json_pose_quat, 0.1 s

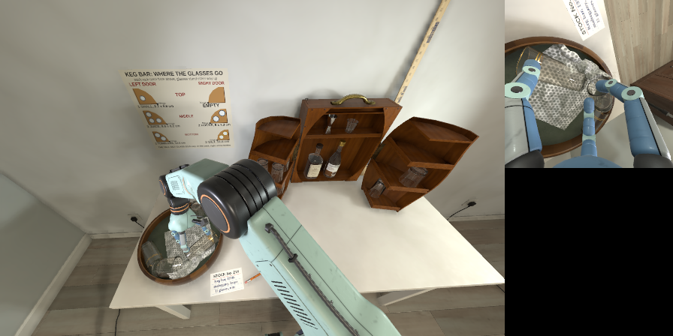R 337 434 142, -38 -2 -93, -60 77 23, 68, tips 0 -84 145, 18 11 147, -18 11 146. Base. Head -3 43. Camera 53 206 784, 73 -4 -68, -5 -100 0
{"arm": {"position": [0.337, 0.434, 0.142], "rotation": [0.183, 0.337, -0.922, -0.057], "gripper": 0.068, "thumb": [0.000, -0.084, 0.145], "index": [0.018, 0.011, 0.147], "middle": [-0.018, 0.011, 0.146]}, "base": [0.000, 0.000, 0.000], "head": [-0.050, 0.749]}

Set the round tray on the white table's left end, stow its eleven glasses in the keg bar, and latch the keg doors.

{"arm": {"position": [0.321, 0.483, 0.138], "rotation": [0.197, 0.461, -0.863, -0.069]}}
